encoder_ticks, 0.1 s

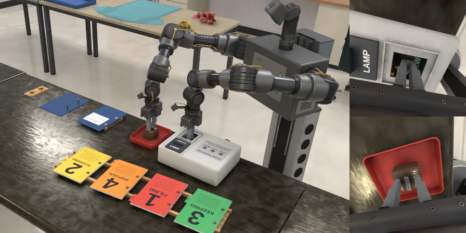R joints 104 22 -126 83 -61 16 35, 596 -240 64, 0 0 -100, -90 -44 0, 30. L joints 104 -9 -114 83 -66 17 118, 502 -45 94, 0 0 -100, -90 -43 0, 7. Torso joints 644. Base. Camera 1388 1220 1085, -46 -73 -50, -86 51 5
3228,2294,614,2988,1355,2232,2449,30,3233,1943,756,2988,1298,2240,3394,7,644,0,0,2048

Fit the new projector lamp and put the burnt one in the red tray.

3228,2294,614,2988,1355,2233,2449,30,3230,1943,754,2988,1300,2237,3395,22,643,0,0,2048
